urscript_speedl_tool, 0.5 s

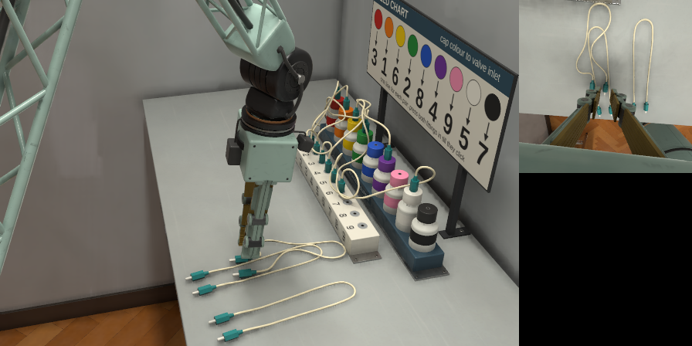R -23 695 860, -14 99 -3, 18 0 -98, 26. Base. Camera 1630, 0 54 84, 100 1 0

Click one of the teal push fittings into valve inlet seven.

speedl(in_tool([0.018, -0.005, 0.106, 0.00, 0.00, 0.00]), a=5)
rq_move(218)
set_base([-0.001, 0.000, 0.000])
